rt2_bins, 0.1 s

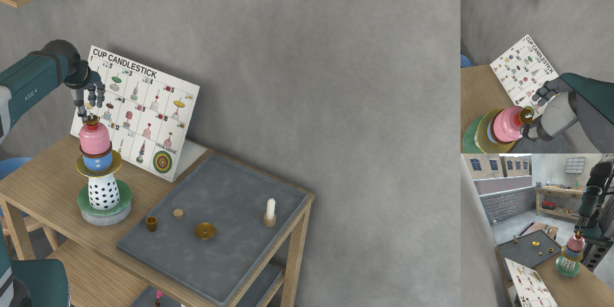R 197 468 342, 0 0 -100, 31 95 0, 49, tips 15 16 124, 24 79 125, 6 79 125. Base. Camera 422 -650 1121, 8 76 -64, 100 -9 3

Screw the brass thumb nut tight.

0 128 128 128 128 126 131 124 128 131 128 128 125 128 128 126 128 128 128 128
